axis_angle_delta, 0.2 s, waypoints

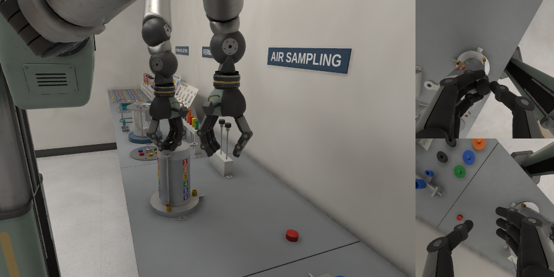R 411 -262 296, 1 0 -100, -70 71 -1, 42, tips 0 -31 145, 23 29 147, 0 29 147, -23 28 146. L 310 -66 249, 0 0 -100, -95 -32 0, 21, tips 0 18 144, 23 -8 144, 0 -21 147, -23 -8 144. Base. Camera 152 -817 527, 34 88 -32, 93 -36 2

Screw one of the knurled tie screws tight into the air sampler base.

right position: 0.0 0.0 0.0; gripper: 4.2; thumb: 0.0 0.0 0.0; index: 0.0 0.0 0.0; middle: 0.0 0.0 0.0; ring: 0.0 0.0 0.0
left position: -0.1 0.1 0.0; rotation: -0.01 0.02 -1.00 26.5; gripper: 0.6; thumb: 0.0 -0.9 -0.3; index: 0.0 0.0 0.0; middle: 0.0 1.2 -0.3; ring: 0.0 0.1 0.0
base: 0.0 0.0 0.0
